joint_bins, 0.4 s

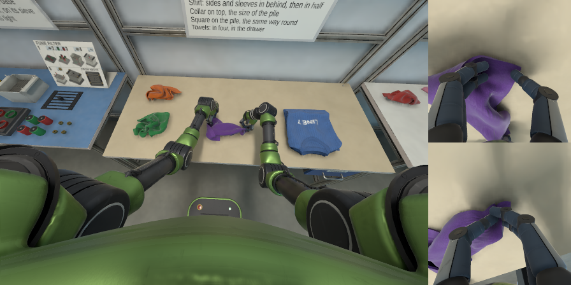R joints 3 21 75 36 -77 115, 629 -188 832, 0 0 -100, -51 -86 0, 0, tips 0 -10 141, 12 -8 142, -12 5 146. L joints -15 32 55 9 -48 166, 698 43 824, 0 0 -100, 90 -43 0, 38, tips 0 28 146, 12 -27 146, -12 -27 146. Torso joints 660. Base. Head 3 63. Camera 98 2 1645, 45 2 -89, 5 -100 0

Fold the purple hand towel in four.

128 128 128 128 128 128 0 128 128 128 128 128 128 128 128 128 128 129 125 128 131 128 77 128 128 128 128 128 128 128 128 128 128 128 128 128 128 128
